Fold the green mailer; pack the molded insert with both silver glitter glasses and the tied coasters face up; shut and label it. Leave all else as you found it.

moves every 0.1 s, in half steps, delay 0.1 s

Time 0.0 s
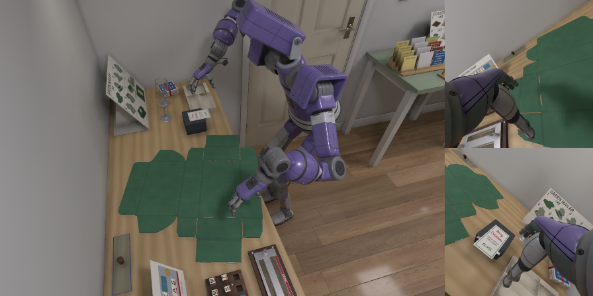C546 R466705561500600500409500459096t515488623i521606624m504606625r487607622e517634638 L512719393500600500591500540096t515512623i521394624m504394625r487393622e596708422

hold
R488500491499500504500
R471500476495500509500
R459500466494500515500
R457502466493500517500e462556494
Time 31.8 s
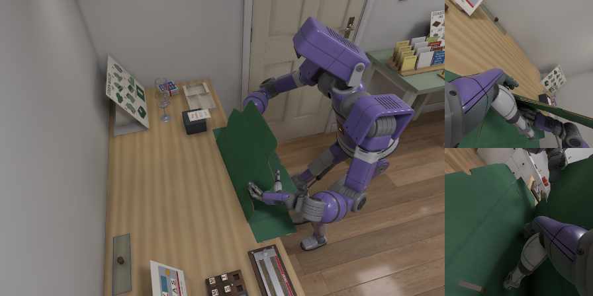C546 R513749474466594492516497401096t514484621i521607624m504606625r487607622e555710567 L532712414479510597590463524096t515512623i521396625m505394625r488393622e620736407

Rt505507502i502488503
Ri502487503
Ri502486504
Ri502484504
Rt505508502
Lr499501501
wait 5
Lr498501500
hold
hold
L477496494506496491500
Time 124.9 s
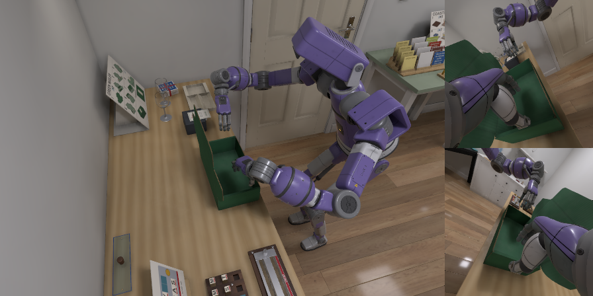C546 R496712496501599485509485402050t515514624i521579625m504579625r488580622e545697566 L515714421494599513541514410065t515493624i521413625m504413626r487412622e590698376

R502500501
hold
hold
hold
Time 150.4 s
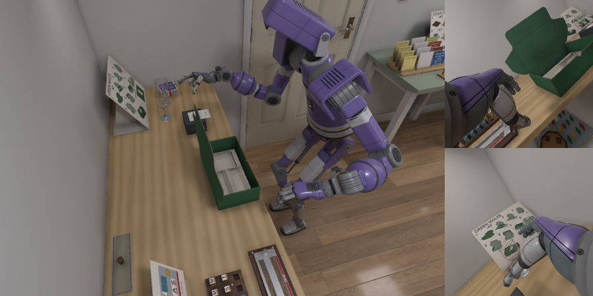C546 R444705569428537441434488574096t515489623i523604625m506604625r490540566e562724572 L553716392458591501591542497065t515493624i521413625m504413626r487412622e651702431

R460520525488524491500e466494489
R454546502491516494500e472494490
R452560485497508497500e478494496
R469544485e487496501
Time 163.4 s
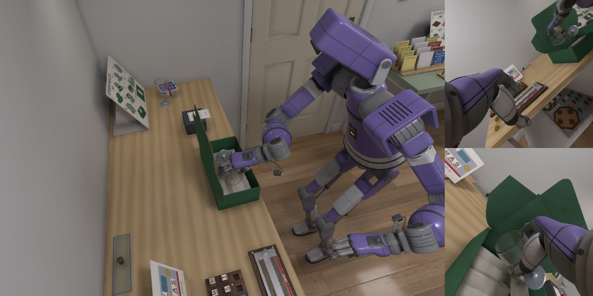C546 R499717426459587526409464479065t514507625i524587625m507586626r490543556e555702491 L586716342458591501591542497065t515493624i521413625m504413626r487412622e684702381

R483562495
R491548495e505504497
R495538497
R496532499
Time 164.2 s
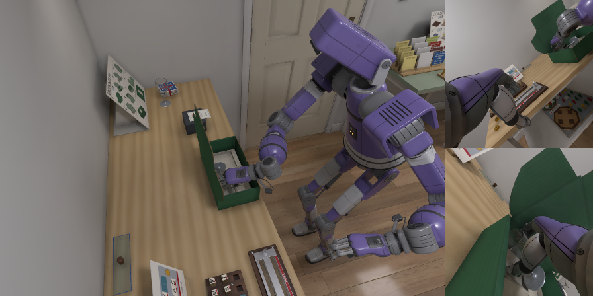C546 R494735424458585531409464478065t516507625i524587625m507586626r490543556e557704488 L586716342458591501591542497065t515493624i521413625m504413626r487412622e684702381

R500498500502500501500
R499498504
R498498508
R497500512502500501500
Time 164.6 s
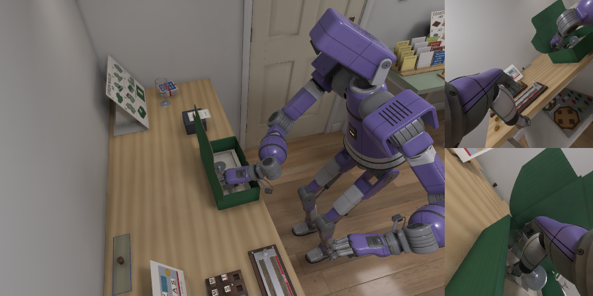C546 R494735425458585532410464477065t515507625i524587625m506586625r490543556e557704488 L586716342458591501591542497065t515493624i521413625m504413626r487412622e684702381

R497502510504500501500
R499506504506500502500
R501510498510500503500
R503512495512500503500
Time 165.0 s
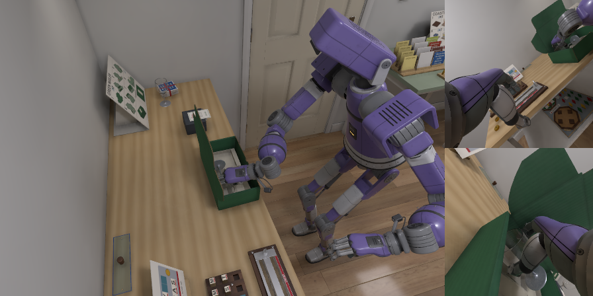C546 R494735427458584534410464477065t515507625i524587625m506586625r490543556e557705489 L586716342458591501591542497065t515493624i521413625m504413626r487412622e684702381

R503512495512500503500
R501510496509500505500
R501510498
R501512498
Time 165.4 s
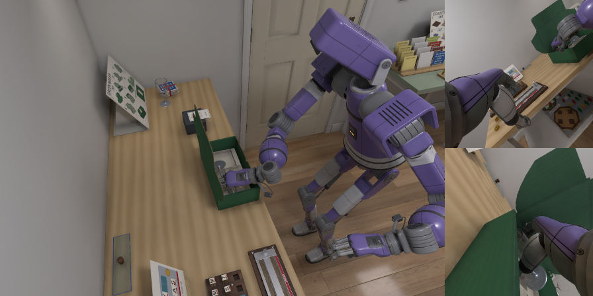C546 R494738426456580540411463474065t515507625i523587625m506586625r490543556e558704486 L586716342458591501591542497065t515493624i521413625m504413626r487412622e684702381

R500512500
R500510500
R500508500
R500498500
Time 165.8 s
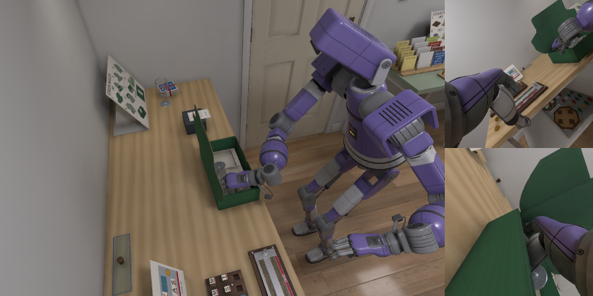C546 R494740426455580540411463474065t513507624i524587625m506586625r490543556e559705486 L586716342458591501591542497065t515493624i521413625m504413626r487412622e684702381

hold
hold
hold
hold
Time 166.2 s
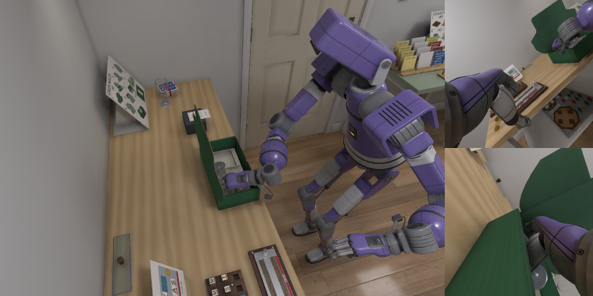C546 R494740426455580540411463474065t514507625i524587625m506586625r490543556e559705486 L586716342458591501591542497065t515493624i521413625m504413626r487412622e684702381

hold
R499502502
R499506504
R499508502
R500500500
hold
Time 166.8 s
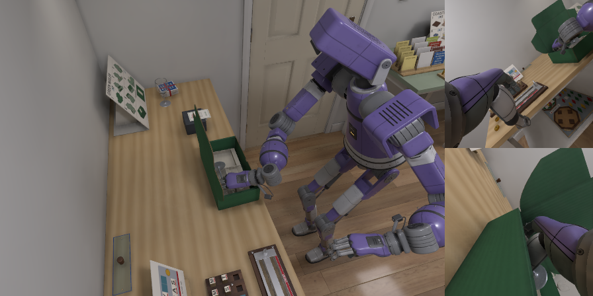C546 R494740426455580540411463474065t513507624i524588625m506587625r490543556e559705486 L586716342458591501591542497065t515493624i521413625m504413626r487412622e684702381

hold
hold
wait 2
Rt503522498i499488500m501490499
Rt501509500i500495500m500496500
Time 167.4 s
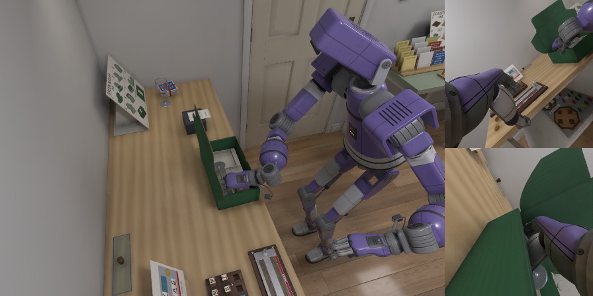C546 R494740426455580540411463474065t513507624i524588625m506587625r490543556e559705486 L586716342458591501591542497065t515493624i521413625m504413626r487412622e684702381

Rt500499500i500501500m499500500
Ri500501500m499501500
Rt500499500i500502500m500502500
Rt500498500i500502500m500502500
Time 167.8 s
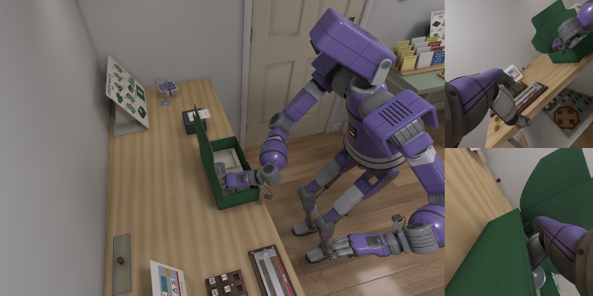C546 R494740426455580540411463474069t513505624i524589625m505588625r490543556e559705486 L586716342458591501591542497065t515493624i521413625m504413626r487412622e684702381

Rt500496500i500504500m500504499
R498500499i500502500m500505499
hold
Rm500504500
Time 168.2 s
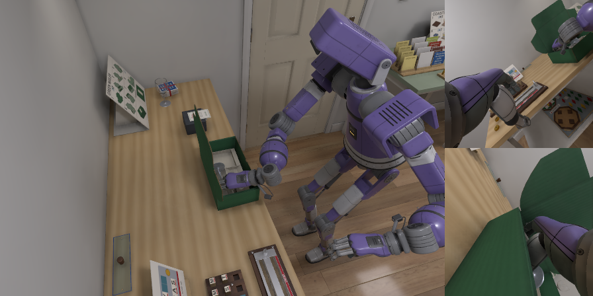C546 R494740426455580540411463474075t513502624i524593625m505591625r490543556e559705486 L586716342458591501591542497065t515493624i521413625m504413626r487412622e684702381

hold
hold
R505486495
R510474492m501502500
R513468489m501500500
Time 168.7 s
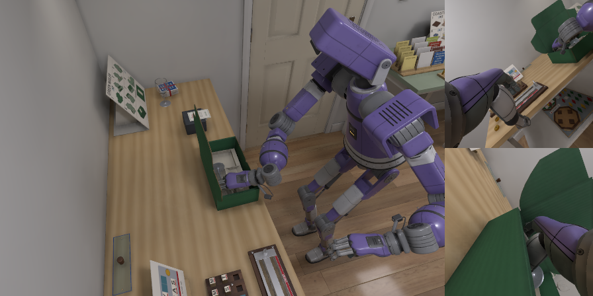C546 R494739426455580540411463474077t513501624i524593625m505593625r490543556e559705486 L586716342458591501591542497065t515493624i521413625m504413626r487412622e684702381

R513468491m500499500r500499502
R512460493t501500500m500498500r500498505
R514450495r500498506
R516438496t501500500r500499506
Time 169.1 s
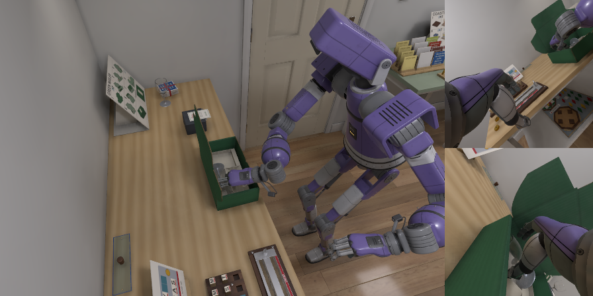C546 R497732424455580540411463474077t514501624i524593625m506593625r490542558e558704485 L586716342458591501591542497065t515493624i521413625m504413626r487412622e684702381

R516430500r500500505e484482500
R516428500
R514432502r500500502
R510456501
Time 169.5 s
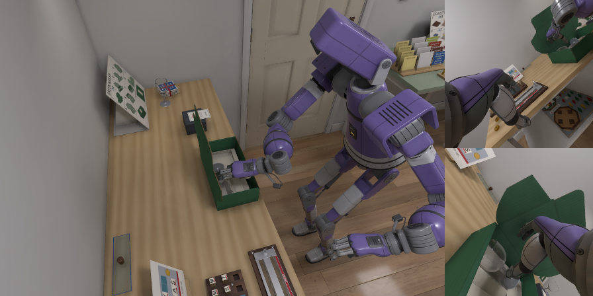C546 R500718423455580540411463474077t514501624i524593625m506592625r490541565e555701485 L586716342458591501591542497065t515493624i521413625m504413626r487412622e684702381

hold
hold
hold
hold
R494496544513494499500t501497500i500503500m500503501
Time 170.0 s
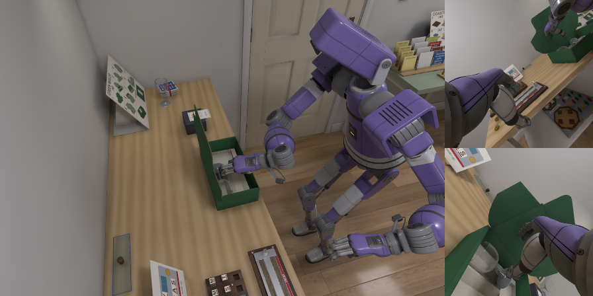C546 R502712424455580540411463474077t514501624i524593625m506592625r490540566e554699484 L586716342458591501591542497065t515493624i521413625m504413626r487412622e684702381

R489492588523490500500t501492500i500508500m500509501
R486492612529488500500t500489499i500510500m500511500e474500603
R489490611529490500500t500492499e477492600
R487490608529490500500i500503499e483488601
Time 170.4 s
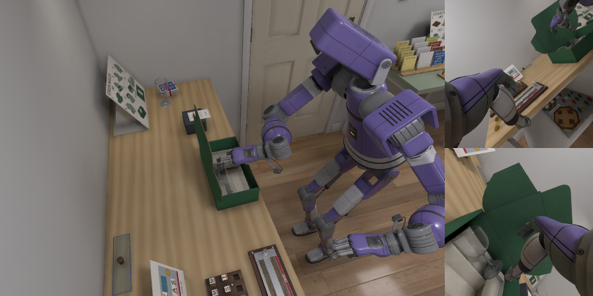C546 R500711439452574548413467463093t515493624i524601625m506600626r490541566e551700497 L586716342458591501591542497065t515493624i521413625m504413626r487412622e684702381

R487492608529490500500e491484603
R487492610529490500500m500501500e499478605
R487492610529490500500i500503499e505474605
R489492611530490498500e511468606
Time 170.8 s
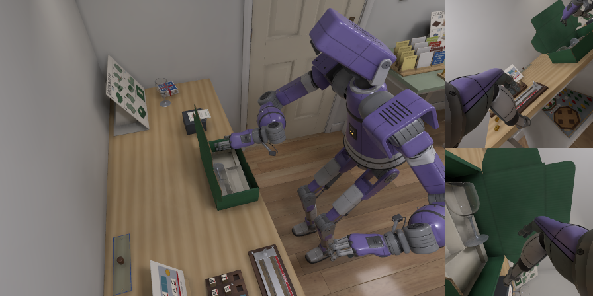C546 R497708462448563558416476451096t515489624i524600626m506604625r490540566e549697519 L586716342458591501591542497065t515493624i521413625m504413626r487412622e684702381

R489492609530490498500e518464604
R489490611529490500500e523456606
R486492612529490500500
R487492608527490499500
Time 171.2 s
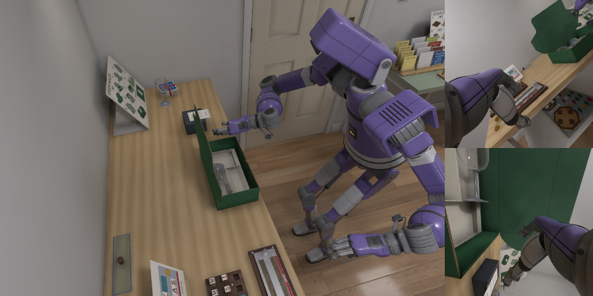C546 R495706483444551565420487441096t515489624i524602626m506604625r490540566e553689542 L586716342458591501591542497065t515493624i521413625m504413626r487412622e684702381

R489490605527490499500
R495494565516494500500
R498498522
hold
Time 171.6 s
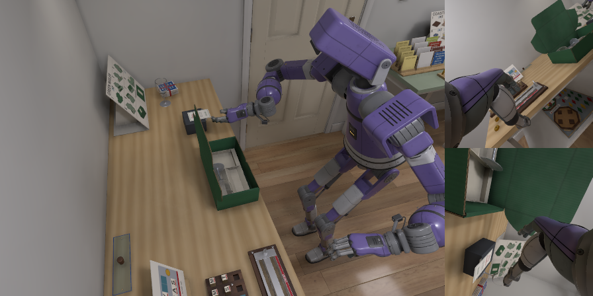C546 R493704506439538569425500434096t515489624i524602626m506604625r490540566e561679560 L586716342458591501591542497065t515493624i521413625m504413626r487412622e684702381

hold
hold
hold
B500499500
B500496500
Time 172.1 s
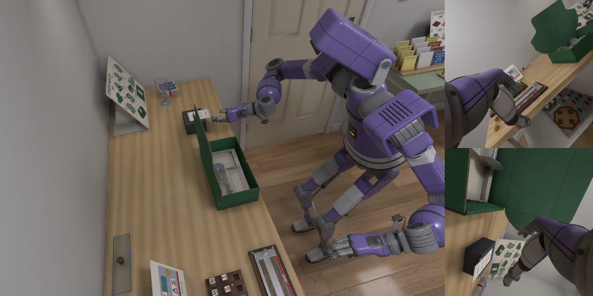C546 R493704506439538570425500434096t515489624i524602626m506604625r490540566e561679560 L586716342458591501591542497065t515493624i521413625m504413626r487412622e684702381

B501492500
B501488500
B501484500
B501480500
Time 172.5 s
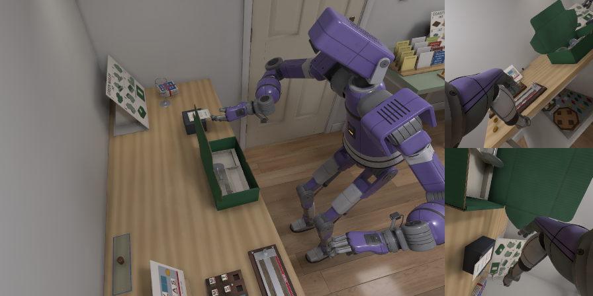C546 R491704508439538570425500434096t515489624i524602626m506604625r490540566e560679562 L585716345458591501591542497065t515493624i521413625m504413626r487412622e683702383

R499500502 B502477499
B502473499
B502470500
B503468500
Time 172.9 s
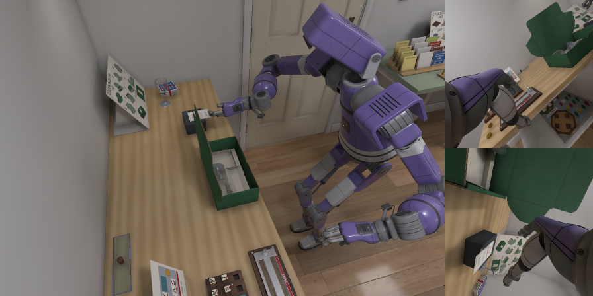C546 R488704518439538570425500434096t515489624i524602626m506604625r490540566e556679572 L581716354458591501591542497065t515493624i521413625m504413626r487412622e680702392

B503465499
B503463499
B503462500
B503462500
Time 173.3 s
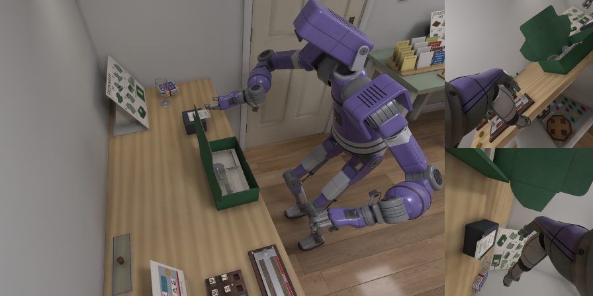C546 R483704531439538570424500434096t515489624i524602626m506604625r490540566e551679585 L576716367458591502591542497065t515493624i521413625m504413626r487412622e674702406

B503460499
B503460499
B503461499
B503462500
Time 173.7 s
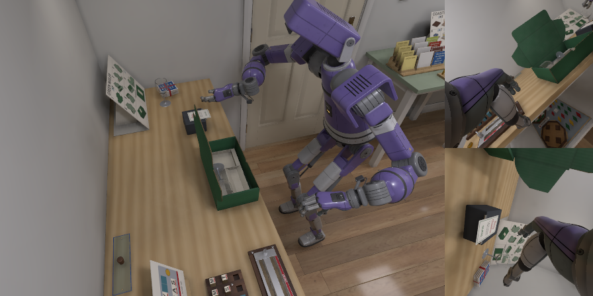C546 R477704547439538570424500435096t515489624i524602626m506604625r490540566e546679601 L570716383458591501591542497065t515493624i521413625m504413626r487412622e668702421

B503462500
B503465500
B502466499
B502469499
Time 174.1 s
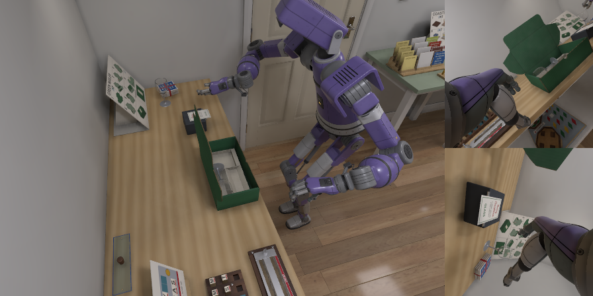C546 R472704562439538570424500435096t515489624i524602626m506604625r490540566e540679616 L564716398458591501591542496065t515493624i521413625m504413626r487412622e663702436

B502472499
B502475500
B502478500
B502482500
